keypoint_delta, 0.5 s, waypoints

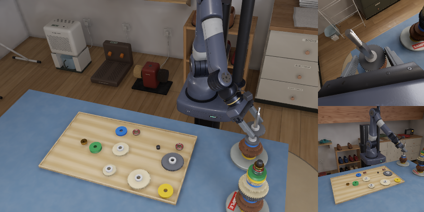R 309 836 766, 58 70 -40, -57 0 -82, 74. Base. Camera 1017, -4 68 73, 100 6 0

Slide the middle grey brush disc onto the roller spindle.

R499547500495500491506500508 B500500500
